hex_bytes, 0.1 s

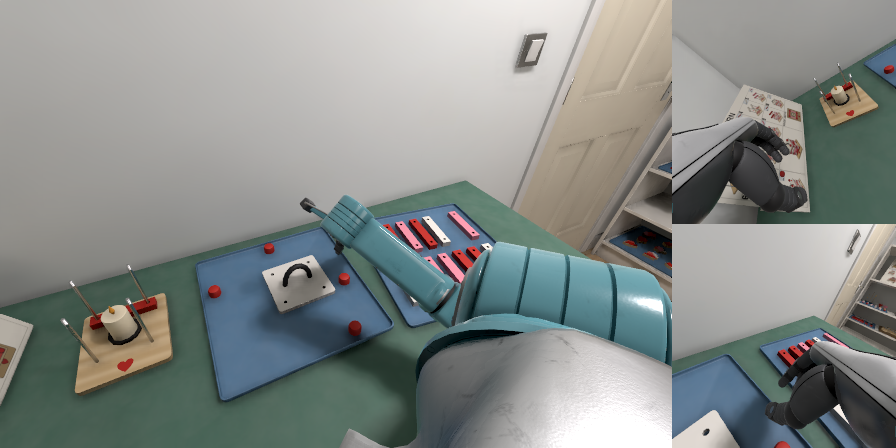R 23 490 564, -30 91 28, 69 1 72, 15, tips 15 26 124, 15 68 126, 7 43 74. L -385 334 65, 0 100 0, 76 0 -64, 50, tips 15 -14 124, 21 -79 125, 4 -79 125. Base. Head -59 37. Camera 559, 0 60 80, 100 0 0

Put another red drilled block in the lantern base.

7909187E57977F18FFD7A8008008008008008008008008008008008008008008007AB800800800800800800800800800800800800800800
